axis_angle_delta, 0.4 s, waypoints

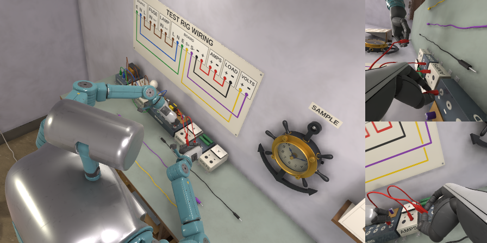R 558 102 127, 36 79 -50, 91 -42 1, 1, tips 17 35 106, 19 56 108, 6 45 65. L 630 264 82, 56 -3 -82, -1 100 -4, 0, tips 15 -36 124, 16 -57 126, 7 -45 63. Base. Camera -79 -393 1136, 52 44 -73, 75 -65 13

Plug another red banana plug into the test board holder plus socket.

right position: 0.0 0.0 0.0; gripper: 0.0; thumb: 0.0 0.3 -0.1; index: 0.0 -0.3 -0.2; middle: 0.0 0.0 0.0
left position: -0.1 0.0 -0.3; rotation: -0.46 -0.89 0.00 0.5; thumb: 0.3 -2.4 -1.0; index: 0.5 2.4 -1.1; middle: 0.0 0.0 0.0
